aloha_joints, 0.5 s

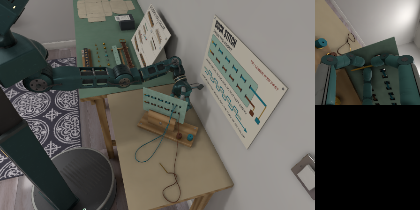R joints 34 70 30 -60 -90 143, 400 -479 160, -89 -43 -14, -42 68 60, 18, tips 0 -16 136, 14 8 136, -16 9 138. Torso joints 472. Base. Camera -194 -753 889, 56 37 -74, 59 -81 4
[0.591, 1.223, 0.524, -1.048, -1.574, 2.499, 0.12, 0.000, -0.016, 0.136, 0.014, 0.008, 0.136, -0.016, 0.009, 0.138, 0.472, 0.000, 0.000, 0.000]

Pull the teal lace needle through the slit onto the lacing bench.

[0.604, 1.203, 0.569, -1.045, -1.571, 2.468, 0.13, 0.000, -0.017, 0.136, 0.015, 0.009, 0.137, -0.017, 0.009, 0.139, 0.472, 0.000, 0.000, 0.000]
